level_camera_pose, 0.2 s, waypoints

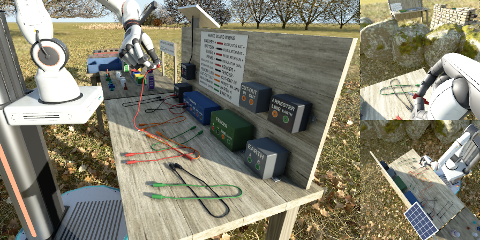R -87 160 802, 58 79 -19, -32 0 -95, 0, tips 25 53 154, 27 77 157, 9 64 88, -14 62 79, -31 59 72. Base. Camera 495, 0 42 91, 100 0 0
R478540450558579481468500405000t500500500i500500500m500500500r500500500l500500500 B500500500

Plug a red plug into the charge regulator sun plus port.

R490541439542590493483500402000t505525485i505477485m500500499r500500499l501500500 B500501500
